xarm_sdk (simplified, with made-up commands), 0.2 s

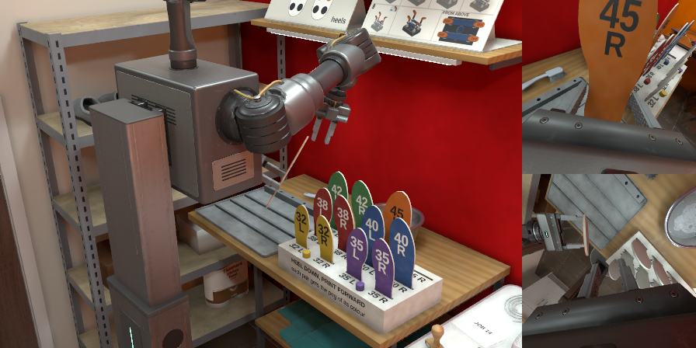R 555 46 1117, -20 22 -95, 75 -59 -29, 32. L 489 172 959, 52 -71 -48, -82 -58 -2, 76. Base. Camera -682 -1155 1722, 59 71 -39, 76 -65 -4
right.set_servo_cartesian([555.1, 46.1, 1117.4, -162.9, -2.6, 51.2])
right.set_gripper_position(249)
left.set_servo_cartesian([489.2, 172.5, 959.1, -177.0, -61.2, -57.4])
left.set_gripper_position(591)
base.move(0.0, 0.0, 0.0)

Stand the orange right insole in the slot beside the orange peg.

right.set_servo_cartesian([553.6, 64.0, 1131.3, -159.1, -1.8, 42.8])
left.set_servo_cartesian([487.6, 161.8, 964.6, -174.3, -64.1, -62.0])
left.set_gripper_position(530)
